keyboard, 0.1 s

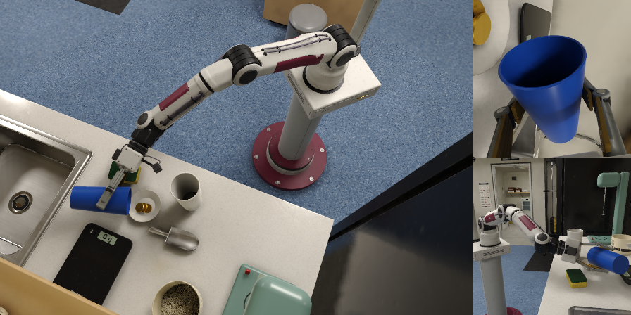R -399 973 256, -47 19 -86, 21 -93 -31, 79. Camera 1064, 0 92 38, 100 0 0

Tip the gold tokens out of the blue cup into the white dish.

> r1 x9
